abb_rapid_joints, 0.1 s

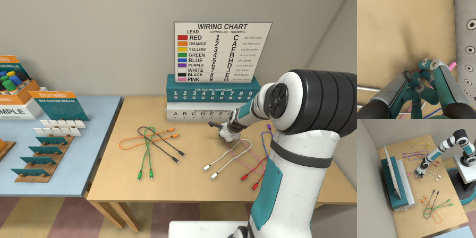R joints 8 22 122 11 16 54, 585 -63 852, 36 0 -93, 28 -95 11, 14, tips 0 23 110, 19 -6 147, 11 16 147, 2 -2 127, 21 10 85. Torso joints 608. Base. Head 0 45. Camera 23 187 1557, 71 0 -71, 0 -100 0
MoveAbsJ [8.4,21.6,121.7,11.2,16.1,53.8], vmax, fine, tool0;
g_MoveTo 14.2;
Set_thumb [0.0,22.8,109.9];
Set_index [19.0,-6.1,146.9];
Set_middle [11.5,16.2,146.9];
Set_ring [1.7,-2.0,127.3];
Set_little [20.8,9.9,84.6];
Set_torso [608.4];
Set_base [0.0,0.0,0.0];
Set_head [0.1,45.0];

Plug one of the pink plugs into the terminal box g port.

g_MoveTo 19.9;
Set_thumb [0.0,28.2,99.8];
Set_index [13.6,-4.3,146.8];
Set_middle [7.9,10.8,146.7];
Set_ring [6.9,-9.3,116.9];
Set_little [20.0,7.0,92.5];
Set_base [0.2,0.1,0.0];
